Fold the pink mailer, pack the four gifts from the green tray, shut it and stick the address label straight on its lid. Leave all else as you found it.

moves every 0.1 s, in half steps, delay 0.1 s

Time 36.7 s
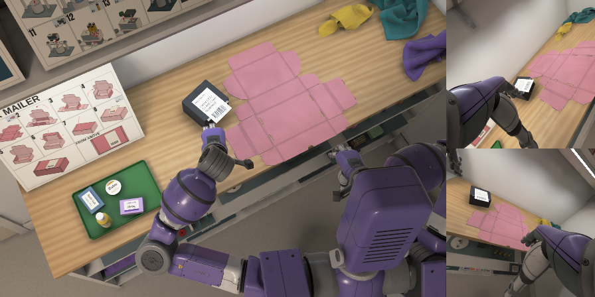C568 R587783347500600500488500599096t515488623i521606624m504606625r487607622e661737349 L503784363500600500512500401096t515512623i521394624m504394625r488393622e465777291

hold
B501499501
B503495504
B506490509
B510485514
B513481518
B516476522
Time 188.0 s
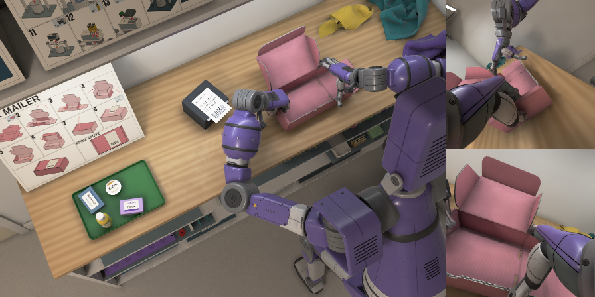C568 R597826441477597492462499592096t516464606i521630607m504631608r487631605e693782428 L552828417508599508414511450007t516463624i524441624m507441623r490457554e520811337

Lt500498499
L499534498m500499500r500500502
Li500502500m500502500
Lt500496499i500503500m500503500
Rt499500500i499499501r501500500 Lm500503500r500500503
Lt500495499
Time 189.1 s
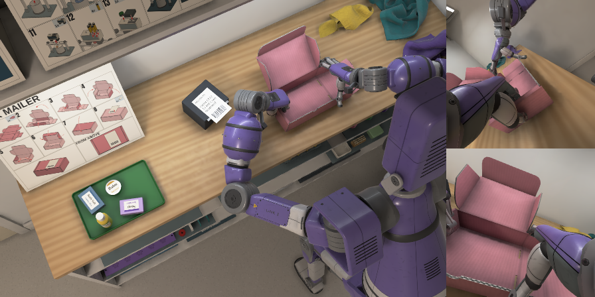C568 R597826441477597492462499593096t515464606i521630607m504631608r488631604e693782428 L552828417507599509414511450004t516462623i523443624m506443624r490459558e520811337

Lr500499499
Lt505463479r500500499
hold
Lr500501500
Rr499500501
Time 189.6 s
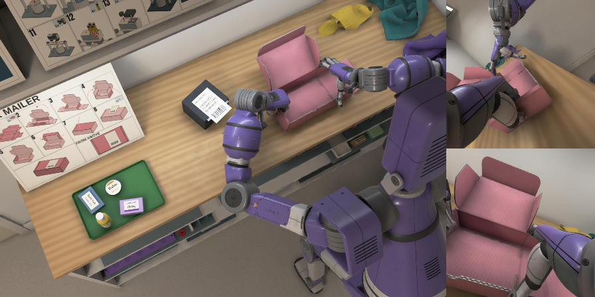C568 R597826441477597492462499592096t515464606i521629607m504631608r488631604e693782428 L552828417506599508414510450003t516462623i522444624m506444623r490456556e520810337

hold
Lt503471486i499512495m499512494
Ri499499501 Lt501489496i500504498m500504498r500500501
Lt500501500i500499500m500499500
Rr500499501 Lt500501500
Ri500500501 Lt500501500i499498500m500498500r500500501
Rr500499500 Lt500501499i500498500m500498500r500500501
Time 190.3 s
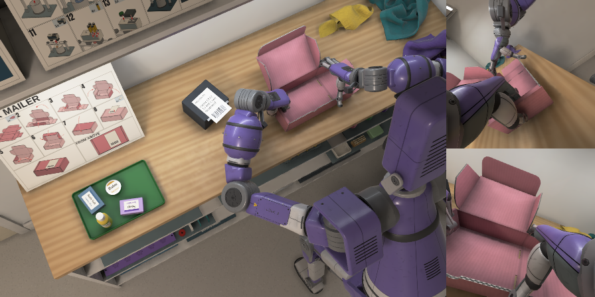C568 R597826441477597492462499592096t515464606i521629607m504631608r487631605e693782428 L553829417507599508414510450008t516465624i522442624m506442623r490456555e520811337

Lt500506500i500494501m500494501r500501502
Rr500499500 Lt500512500i501489501m500490501r500503505
Lt499511500m500491501r500502508
Ri500499501 Lt499506501i501495501m500494501r501504511
Lt500501501r500502514
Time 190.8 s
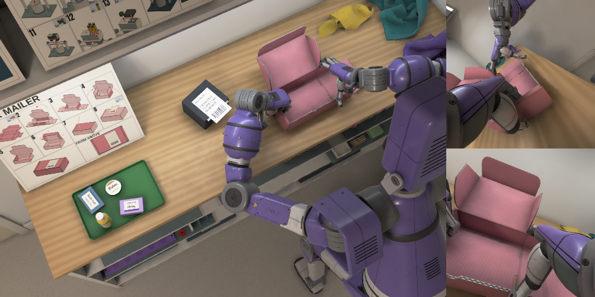C568 R597826441477597492462499592096t515464606i521630607m504631608r487631604e693782428 L553828417507599509414510450030t515477624i523431625m506432625r490458556e520811337

Li501500500r500501514
Rt500500499 L499534498t500499500r500499513
L502526499i500499500r500498513
Ri500498500r501499500 L502516499r500497513
L503498501r499496512
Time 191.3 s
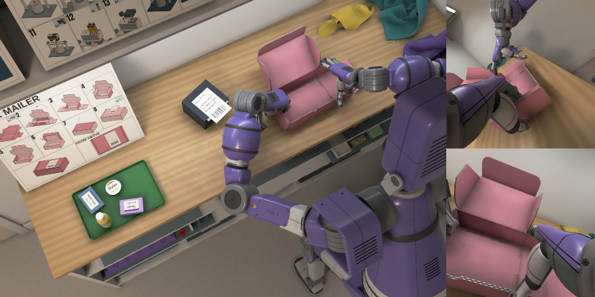C568 R597826441477597492462499593096t515463605i521630607m504631608r487631604e693782428 L552828417507599509415511449031t515476625i524430625m506430625r491462565e520810336

Rt500501501r501500500 L503482501
L503482501r499498507
Rt501501502 Lr500500499
Ri500500501 Lr500501495
Lr500501493
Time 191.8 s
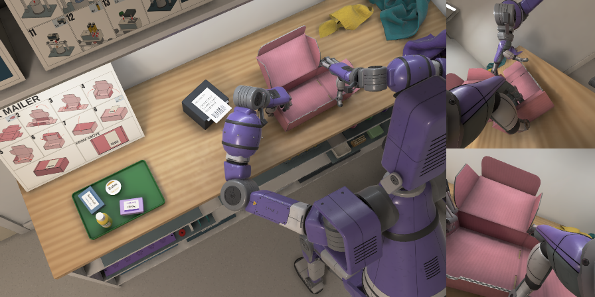C568 R597826441477597492462499593096t515463606i521629607m504631608r488631604e693782428 L552825417508600505414509449031t515476625i524430625m506430625r490459575e520809339

Lr500501494
Rr500499501 Lr500501495
Ri500499500r499499501
Rt499500500 L501502497
hold
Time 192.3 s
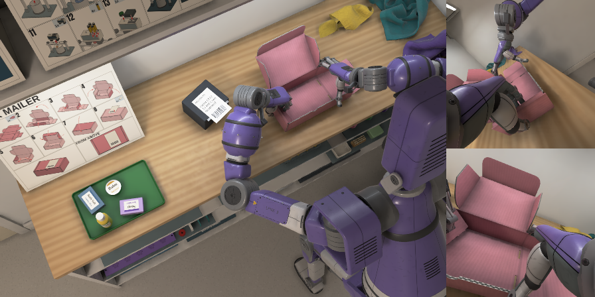C568 R596826441477597492462499592096t516464607i521630607m504631608r488631604e693782428 L552824417508600505414509449032t515476625i524430625m506430625r490460566e520809338

Li500501500
Ri500499501
hold
R498502501499500498500
R497500503497500499500t499501499
R496500506496500500500
R498500505495498498500
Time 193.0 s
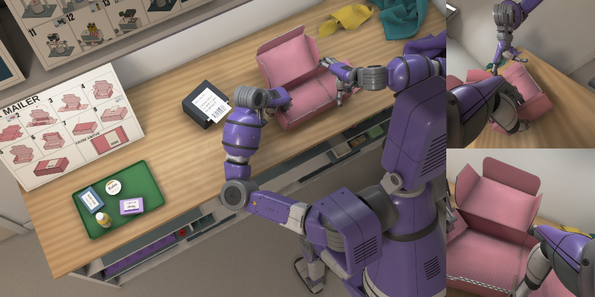C568 R596825442478597490462501592096t515463605i521630607m504631608r487631604e692782428 L553824416508600505414509449032t515476625i524430625m506430625r490460566e520809338

hold
R498502501t500501501i500498502
hold
Li501502500
Rt500502502
R500504500501500502500i500498501 L501500504502500495500t500495500i500501500
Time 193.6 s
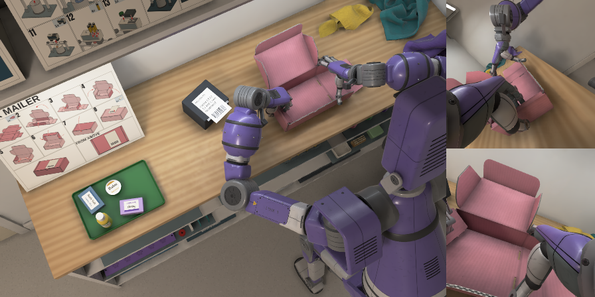C568 R596825442479597488461503592096t515463605i521630607m504631608r487631604e692781429 L553824416508600505414509449031t515476625i524430626m506430625r490460566e520809338

R501506497503500503500 L506500509507498486500t500492498i499504499m500504499r500500499
Ri500498501r500499501 L505502507513498480500r500499498
L498504501514500477500t500494499i499504499m500504499e500520472
Rt500502502 L496502500512500482500t501493499r500500498
Li500504499m500503499r500500498
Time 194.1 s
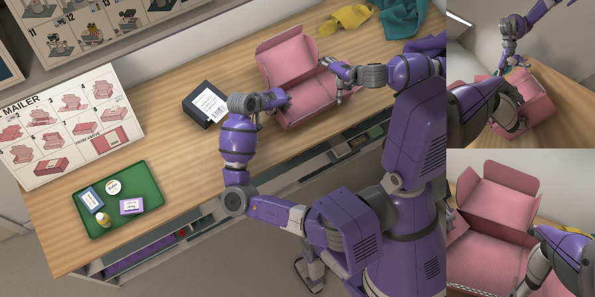C568 R596825442478597489461501592096t515463606i521630607m504631608r487631605e692782428 L553824417524596515418528451022t515471624i523433625m506433625r490459564e520813334

Rr501499500 L500502500501500497500t500492498i500504499m500504499
Lt500491498i500505499
Lt500490497m499504499r500500499
Ri500497502 L501502502t501489497i499505499m499504499r500500498
Rr500500501 Lt501489497i499505499m500505499r500499498
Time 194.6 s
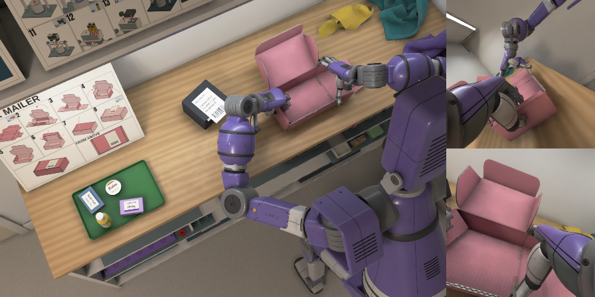C568 R596825442478597489461502592096t516463606i521630607m504631608r488631604e692782428 L553825417525596515418529451016t515468623i523436624m506436624r490459562e520813333

Lt501488497i499505499r500499498
Lt501487496i500505499m500505498r500499498
R498506501503500501500t499502502 Lt501486496i500505499r500499497
Lt501491498i500502500m500502500
Lt501495499i500500501m500500501r500499498
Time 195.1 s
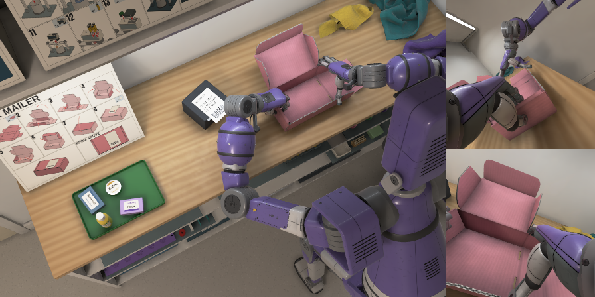C568 R596825442478597489461501592096t515464606i521630607m504631608r488631605e692782428 L553825417524596515418529451012t515466623i523439624m506439624r490458558e520813333

Lt501498500i500498501m500498501
Rt499502501r500499500 Lt500499500
Lt500499500i500499500m500498500r500501501
Ri501498501 Lt500500499i500499500r500501503
Lt501500500r500501503
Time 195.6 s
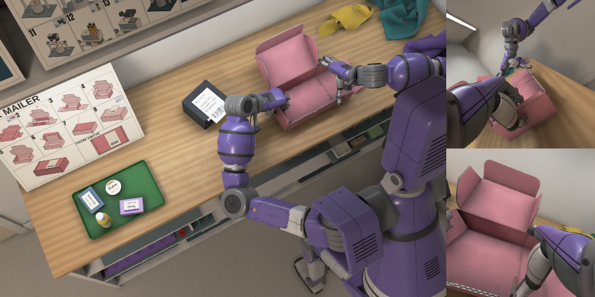C568 R596825442478597489461501592096t515463606i521629607m504631608r488631604e692782428 L553824417525596516418529451018t515469624i524436625m506436625r490458558e520813334

Lr500501503
Lt500500501r500501503
Lr500501503
Rt499503502 Lm500500501
Lr500500502
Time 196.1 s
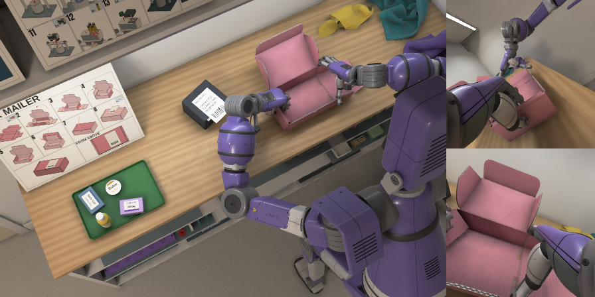C568 R596825442478597489461502592096t515463606i521629607m504631608r488631604e692782428 L553824418525596515418529451021t515471625i524436626m506435625r490459563e520813334

Lt500497499
R500508500505500502500 L498510501501500497500t501491497i500502499m500502499
R500510500508500503500 L496518500504500494500t502486496i500505499m500505498r500500497
Rt499503503 L496520500t502485495i499507498m500507497
L498520501498500501500t502482494i499509497m499509496
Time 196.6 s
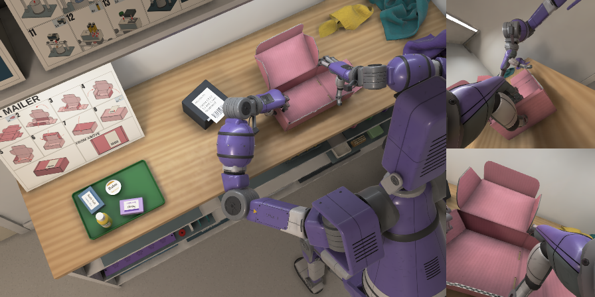C568 R596825442477597491461500592096t515463606i521629607m504631608r487631604e693782428 L552826417527595517419532451011t515464623i524439625m506438624r490459561e521815332

Ri501499502 L503520503495500504500t502486495r500499497
L505520502495500509500m500505498
L506522504492502512500r500499497
L506524504489502515500t501490497i499505499r500499497
Rt498503502 L506526504488500513500
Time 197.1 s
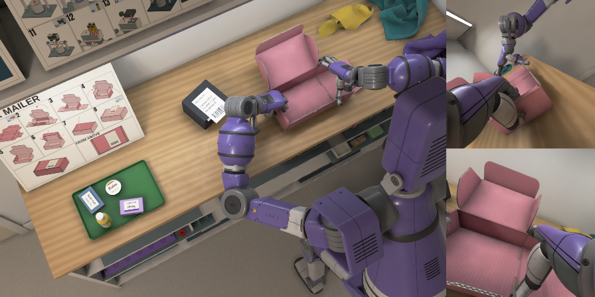C568 R596825442477597491461499592096t516464606i521630607m504631608r487631604e693782428 L552828417519597513416523450005t515461621i523441624m506441623r490458557e520813334

L506526504490500513500t501491497i499504499m499504499
L503526503t501493498i499503499m499502500
Ri501497501 Lt501495499i500501500m500501500
Lt500497500m501500500
Lt500498500i500499500m500499500
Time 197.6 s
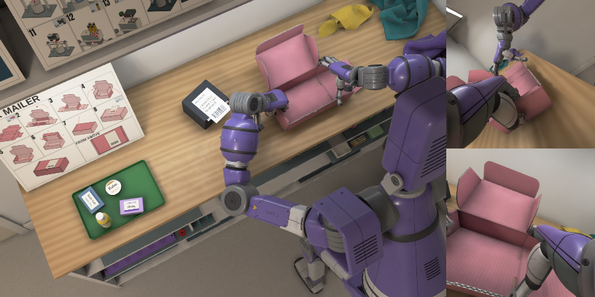C568 R596825442477597491462499592096t515464606i521629607m504631608r488631604e693782428 L552828417513599511415517450006t516463622i523441624m506441623r490457555e520812335

Lt500499500
Lt500501500i500498500m500498501r500500502
Li500498501m500498501r500500503
Ri501499501 Lt499505502i501498502m500498502r500502509
Lt499505502i501498501r500503511
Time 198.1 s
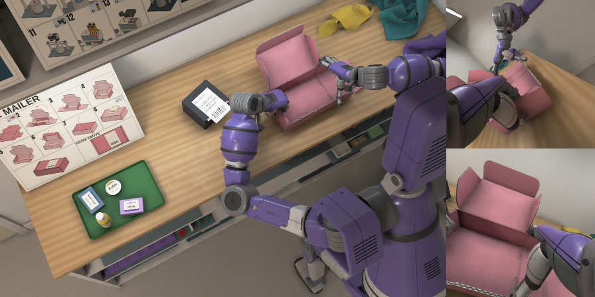C568 R596825442477597491462499592096t515464606i521629607m504631608r488631604e693782428 L552828417513599511415517450012t515466623i523439625m506438625r490458556e520812335

Lr500502511
Lt500501500r500500509
Rt498503502 Lt500497500i500501500m500501500r500499510
Ri501499500 L503524501492500501500t500493500i500505500m500505500r500499506
L503528503490500502500m500505500r500499504
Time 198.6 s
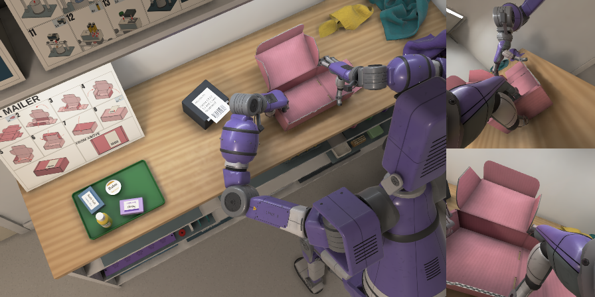C568 R596825442477597491462499592096t515464606i521629607m504631608r488631604e693782428 L552828417513599512416517449012t515467625i524439625m506439626r490461563e520812335

L503530503489502504500t500494500i500505500m500506500
L503530503489502504500i499500500m500500499
Ri501500501 Lt502487496i498506498m500506497r500499504
L501532502t504472487i497513494m499513493r500498502
Lt506460476i496520490m499520489r500498500
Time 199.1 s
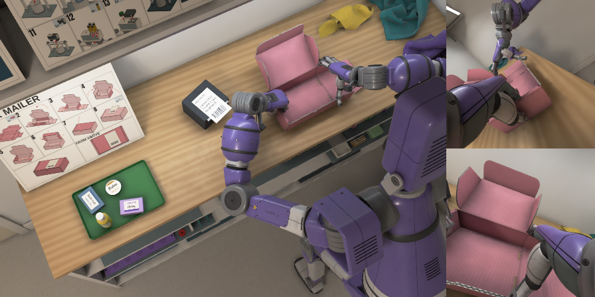C568 R596825442477597491462499592096t515464606i521630607m504631608r488631604e693782428 L552829417510599510415514449005t515462625i523443625m506442625r490460560e520811336

Lt506460476i496520491m499520489r500499499
L501530502t506460476i499520491r500499498
Lr499499498
hold
Lt506462480m500517491
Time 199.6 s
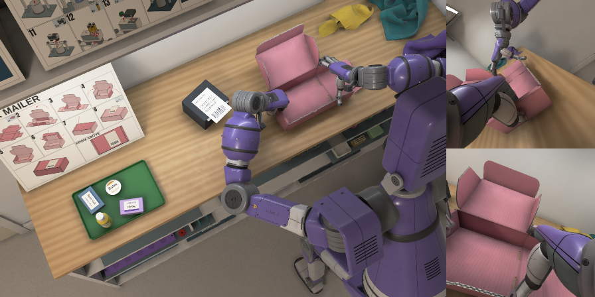C568 R596825442477597491462499592096t515464606i521630607m504631608r488631604e693782428 L552829417510599509415513450003t514462624i516445624m505444624r490456557e520811336

Lt502482493i503509497m501508496
Lt500501500i499500500m499500500r501501501
Li499498500m498499500
Lt500501500i499498500m499498500
Lt500500499i499497500m499497500
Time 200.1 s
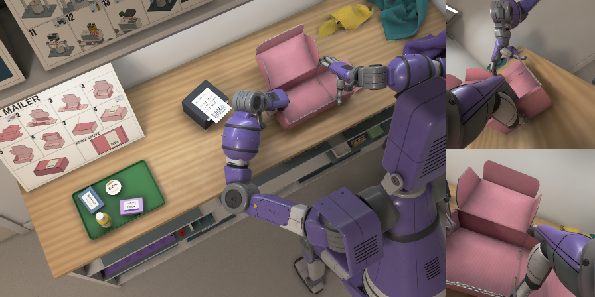C568 R596825442477597491462499592096t515464606i521630607m504631608r488631604e693782428 L553829418510599509415513449008t514466625i517443624m505443625r490457555e520811336

Lt500503499i499495500m500496500
Ri500499500 Lt500510500i500488501m500490501r500500505
Lt501512500i503487501m501490501r500502507
Lt501508500i504491501r500503512
Lt500502500i505497501m501497500r499502511
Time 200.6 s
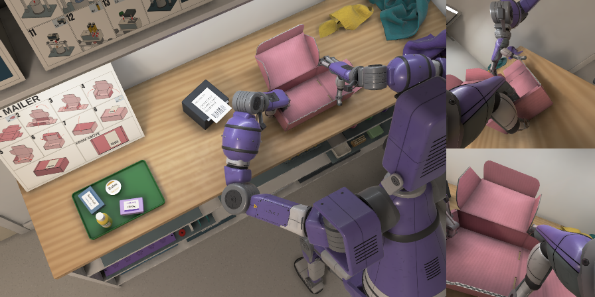C568 R596825442477597491462499592096t515464606i521629607m504631608r487631604e693782428 L552829417510599510415513449032t515477624i519430625m505431626r490459558e520811336

Lt500499500i504500500m501499500r499501510
Li503501500r499501510
L501524502r500500510
Ri501499501 L501516502r500500511
L503498501r500498511
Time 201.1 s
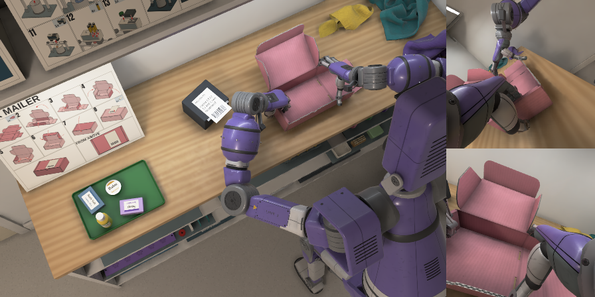C568 R596825442477597491462499592096t515464606i521629607m504631608r487631604e693782428 L552828417510599510415514449031t515477624i524430625m506430626r490462564e520811336

Rt499503502 L503480503r500497510
Ri502500501 L501476504r500497509
Lr500498498
Lr500500493
Lr500500492
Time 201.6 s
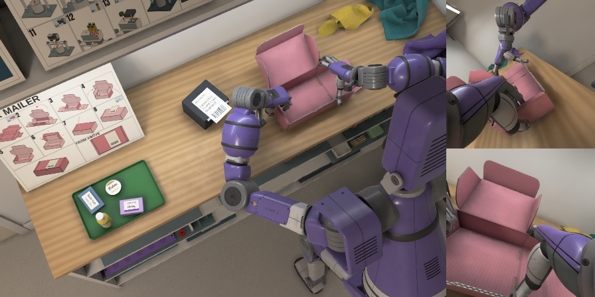C568 R596825442477597491462499592096t515463606i521630607m504631608r488631604e693782428 L552824417510599507415512449031t515477624i524430625m506430626r490459571e520809338

L500500500t500501500i500499500m500499500r500501495
L500484500t500503500i500497500m500497500
Ri501499500 L498462501m500497500
Rt499504503 L499450503
L501452502i500499500
